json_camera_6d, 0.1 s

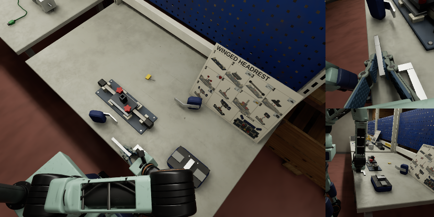R -173 197 970, -63 -28 73, 68 -66 33, 13. Base. Camera 1830, 0 -44 -90
{"arm": {"position": [-0.173, 0.197, 0.970], "rotation": [-0.386, -0.697, -0.605, 0.677, -0.659, 0.328], "gripper": 0.013}, "base": [0.000, 0.000, 0.000]}

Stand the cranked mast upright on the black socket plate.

{"arm": {"position": [-0.173, 0.193, 0.961], "rotation": [-0.386, -0.698, -0.604, 0.679, -0.658, 0.327], "gripper": 0.000}, "base": [0.000, 0.000, 0.000]}
